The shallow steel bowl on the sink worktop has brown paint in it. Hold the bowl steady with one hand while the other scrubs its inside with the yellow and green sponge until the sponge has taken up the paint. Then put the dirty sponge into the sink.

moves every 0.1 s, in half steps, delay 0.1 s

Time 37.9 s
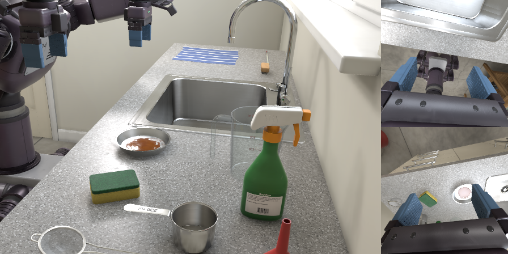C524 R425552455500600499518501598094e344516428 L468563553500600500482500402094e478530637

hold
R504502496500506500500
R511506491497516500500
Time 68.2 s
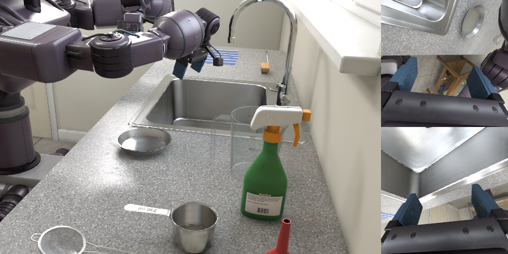C524 R504584553472594520443500418094e457555484 L463568531500582443500443418094e480546641

hold
hold
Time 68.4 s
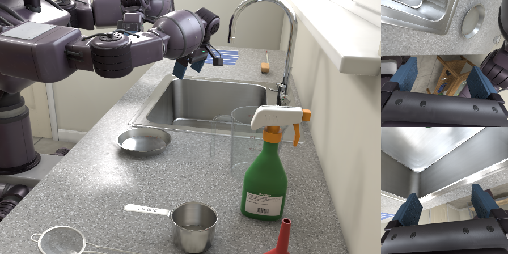C524 R504584553472594520443500418094e457555484 L463568531500582443500443418094e480546641

hold
hold
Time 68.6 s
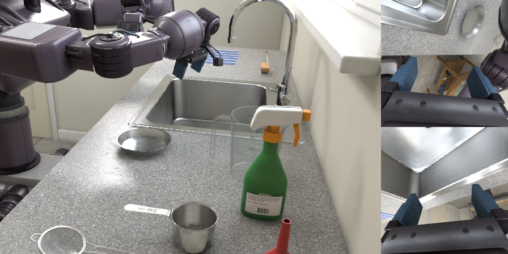C524 R504584553472594520443500418094e457555484 L463568531500582443500443418094e480546641

hold
hold
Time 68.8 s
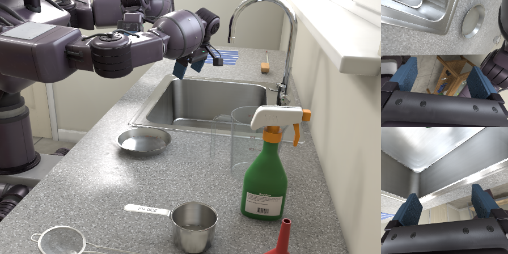C524 R504584553472594520443500418094e457555484 L463568531500582443500443418094e480546641

done
